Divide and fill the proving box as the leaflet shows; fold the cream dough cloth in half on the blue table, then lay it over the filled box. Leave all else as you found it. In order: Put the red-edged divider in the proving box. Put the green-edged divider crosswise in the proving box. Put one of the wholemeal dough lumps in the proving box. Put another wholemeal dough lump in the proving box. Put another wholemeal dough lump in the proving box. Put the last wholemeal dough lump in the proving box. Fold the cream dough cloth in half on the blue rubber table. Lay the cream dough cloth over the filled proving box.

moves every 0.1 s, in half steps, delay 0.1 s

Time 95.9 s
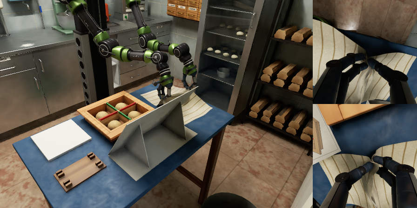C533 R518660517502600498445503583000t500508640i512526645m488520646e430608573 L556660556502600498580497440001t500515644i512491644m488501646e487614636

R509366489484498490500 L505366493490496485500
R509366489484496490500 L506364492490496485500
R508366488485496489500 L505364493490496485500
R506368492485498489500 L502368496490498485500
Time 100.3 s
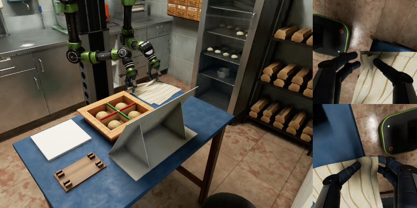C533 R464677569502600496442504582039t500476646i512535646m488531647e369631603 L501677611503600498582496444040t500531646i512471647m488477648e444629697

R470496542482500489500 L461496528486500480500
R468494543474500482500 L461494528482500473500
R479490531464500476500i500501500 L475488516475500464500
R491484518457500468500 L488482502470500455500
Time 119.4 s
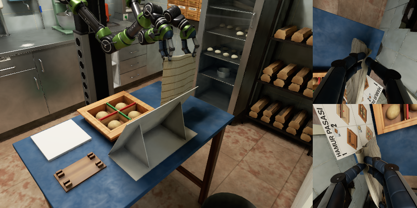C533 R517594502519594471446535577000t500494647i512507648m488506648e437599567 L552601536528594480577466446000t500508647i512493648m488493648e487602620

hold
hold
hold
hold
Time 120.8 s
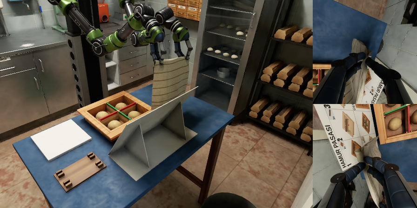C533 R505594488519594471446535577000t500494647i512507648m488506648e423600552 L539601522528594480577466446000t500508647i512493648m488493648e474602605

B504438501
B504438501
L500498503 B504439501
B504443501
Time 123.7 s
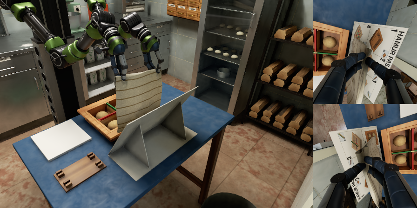C533 R468594447520594471446535577000t500494647i512507648m488506648e387599511 L502601481528594481577466446000t500508647i512493648m488493648e437602564

R448550547505500503500 L449512548503500503500
R439562557508500504500 L440526559505500506500
R434574561510500505500 L437550564506500508500
R434584564511500507500 L435570566506500510500
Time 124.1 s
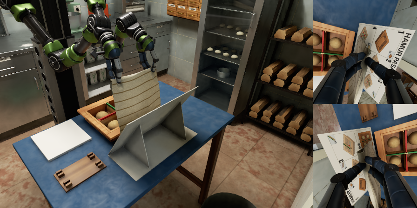C533 R461601453519595473445533577000t500494647i512507648m488506648e381607515 L495603487527595482577467446000t500508647i512493648m488493648e433608568

R434588564509500508500 L435582566506500510500
R434590564511500509500 L435588566508500512500
R434590564511500509500 L435588566509500511500
R434590564512500508500 L435590566509500511500
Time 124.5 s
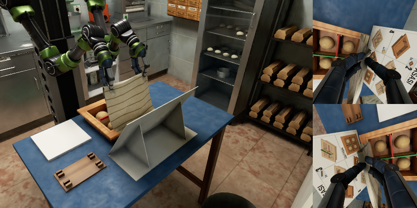C533 R451616464515597479444526579000t500494647i512507648m488506648e370617522 L485616498522596485579474445000t500508647i512493648m488493648e426617578

R435590566512502508500 L435590566509500511500
R434590564511502507500 L435590566508500512500
R435590563509500508500 L437590564508500512500
R437590562509500508500 L438590563506500510500
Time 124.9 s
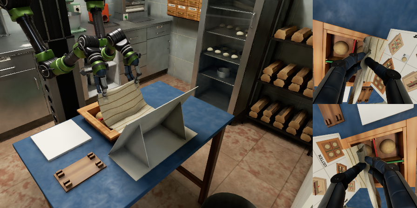C533 R440631474511598485444519581000t500494647i512507648m488506648e357625530 L474631509516598489580481444000t500508647i512493648m488493648e419625591

R438590560509500508500 L440592562508500509500
R440590559511500507500 L441592560508500509500
R441588558511500507500 L444588558508500509500
R444582555511500507500 L446582554506500510500
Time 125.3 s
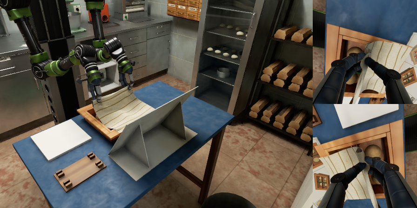C533 R429647485507599490443512581000t500494647i512507648m488506648e344629537 L464647519510599493581488443000t500508647i512493648m488493648e412629604

R452570549509500508500 L452568549506500510500
R460554539508500506500 L460554542505500509500
R474534525 L474534528
L486516514503500503500
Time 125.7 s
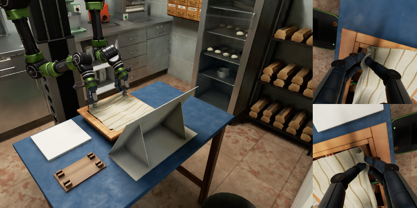C533 R421659493503600496443505582000t500494647i512507648m488506648e334631542 L455659527504600497582495443000t500508647i512493648m488493648e407631615

hold
hold
hold
hold
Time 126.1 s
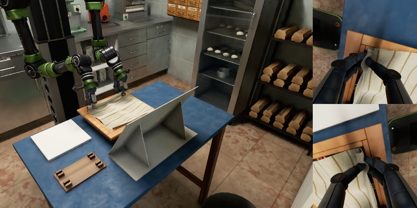C533 R420661494502600497443504582000t500494647i512507648m488506648e332631542 L454661529503600498582496443000t500508647i512493648m488493648e406631616

hold
R497498503
R498498504 L500498503
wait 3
R493498495 L493500498
R489500491 L489500491
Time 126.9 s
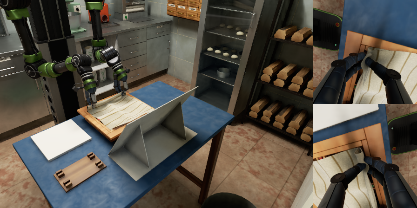C533 R420661495502600497443504582000t500494647i512507648m488506648e332631542 L454661529503600498582496443000t500508647i512493648m488493648e406631616

R487500485 L486500486
R486500483501500502500 L487500485
L491500489
hold
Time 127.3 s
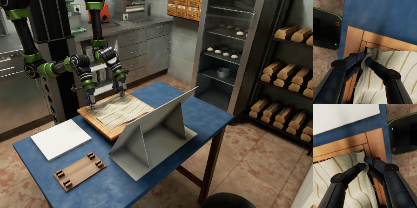C533 R418661493502600497443504582000t500494647i512507648m488506648e331631542 L452661527503600498582496443000t500508647i512493648m488493648e406631615

L497498500498498501500
hold
hold
hold
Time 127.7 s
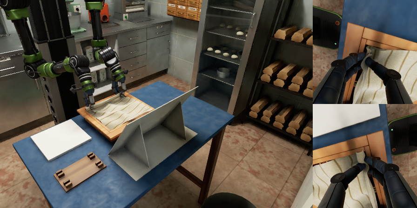C533 R417661492501600498443503582000t500494647i512507648m488506648e331631542 L452661526503600498582497443000t500508647i512493648m488493648e407631615

R511476491497500497500 L512476492497500497500
R523450481495500494500 L524450482498502494500
R537424469492500494500 L538426468495502491500
R544412460491500492500 L546414461495500491500
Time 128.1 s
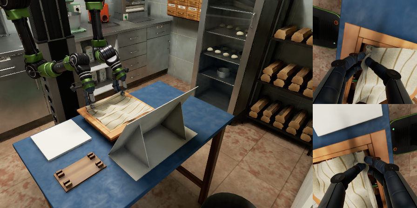C533 R420657490504600496443505582000t500494647i512507648m488506648e333631541 L454657524504600497582494443000t500508647i512493648m488493648e407631613

R552404453489500493500 L552404453494500490500
R555400448489500493500 L557400449494500490500
R557396444489500493500 L558396445492500488500
R560396441488500492500 L559396442492500488500
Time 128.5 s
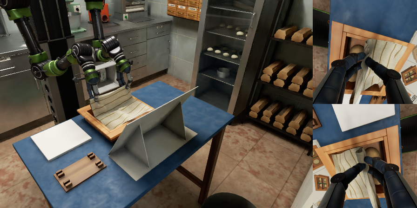C533 R429641482507599490443512581000t500494647i512507648m488506648e344629536 L463641516510599493581488443000t500508647i512493648m488493648e412629602

R560400438488500492500 L562398440492500488500
R560402438488500492500 L562402440491500489500
R562408437489500491500 L563408438491500489500
R562412437491500492500 L563412438491500489500
